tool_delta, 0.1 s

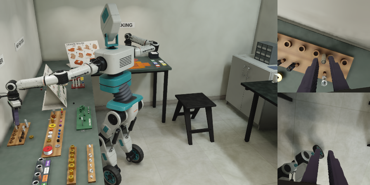R -99 717 2504, 2 100 -8, 97 0 23, 19. L -807 834 1428, -6 100 -5, -64 0 77, 25. Base. Camera 899, 0 39 92, 100 -1 0

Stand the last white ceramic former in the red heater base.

L500500500500500500484 B500500500
